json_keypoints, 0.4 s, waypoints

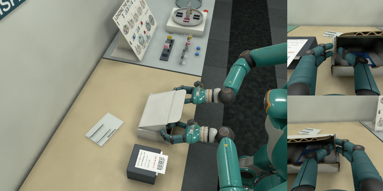R 533 -102 96, 97 2 -26, 2 -100 2, 0, tips 0 -9 145, 12 6 146, -12 7 146. L 528 97 89, 97 1 -25, 0 -100 -4, 10, tips 0 14 146, 12 -13 147, -12 -13 147. Base. Camera 458 647 925, 19 -64 -75, -96 -28 0
{"right": {"points": [417.2, -103.5, 127.5, 532.8, -91.6, 96.0, 533.2, -111.6, 96.4], "thumb": [0.0, -9.3, 145.3], "index": [11.5, 6.1, 145.6], "middle": [-11.5, 7.1, 146.1]}, "left": {"points": [412.2, 95.8, 119.4, 528.3, 81.5, 88.4, 528.3, 111.9, 89.6], "thumb": [0.0, 14.4, 145.8], "index": [11.5, -13.1, 146.5], "middle": [-11.5, -13.2, 146.7]}, "base": [0.0, 0.0, 0.000]}

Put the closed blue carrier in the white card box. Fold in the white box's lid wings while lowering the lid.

{"right": {"points": [418.0, -103.4, 126.9, 533.5, -91.5, 95.0, 533.9, -111.5, 95.3], "thumb": [0.0, -2.7, 142.9], "index": [11.5, -0.9, 141.6], "middle": [-11.5, 3.3, 144.6]}, "left": {"points": [385.6, 97.3, 126.7, 501.3, 66.1, 95.1, 502.0, 128.4, 97.5], "thumb": [0.0, 33.0, 145.8], "index": [11.5, -31.8, 146.5], "middle": [-11.5, -32.2, 146.7]}}
